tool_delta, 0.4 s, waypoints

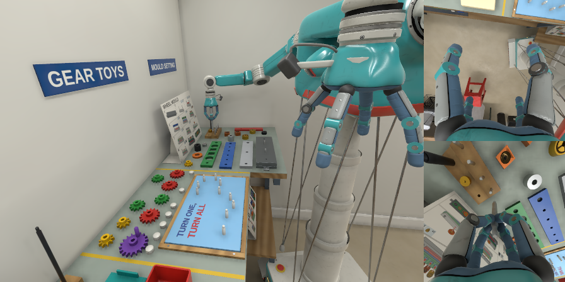R -23 337 1204, -1 100 0, -1 0 -100, 5, tips 0 -7 122, 8 0 122, 0 11 123, -10 0 122. L 182 122 268, -1 100 0, -65 0 76, 126, tips 0 73 123, 73 0 123, 0 -73 123, -73 0 123. Base. Camera 477, -3 37 93, 100 7 0

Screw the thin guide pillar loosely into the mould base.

R562590497499500449495t500524482i469500473m499464469r534500470 L500500500 B500500500
